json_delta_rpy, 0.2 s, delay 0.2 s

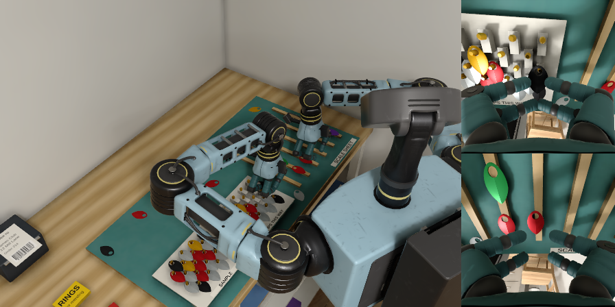R 454 -142 41, -13 -5 -99, 42 -91 0, 28, tips 19 -22 109, 19 22 109, -19 22 109, -19 -22 109. L 401 48 47, -3 -1 -100, 47 -88 0, 16, tips 18 16 109, 19 -17 108, -19 -6 108, -19 6 108. Base. Camera -326 545 1023, 64 -34 -69, -48 -88 -2

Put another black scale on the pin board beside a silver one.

{"left": {"position": {"x": 0.3, "y": 0.1, "z": -0.8}, "rotation": {"roll": 0.1, "pitch": 0.0, "yaw": -0.3}, "grip": 0.01}}
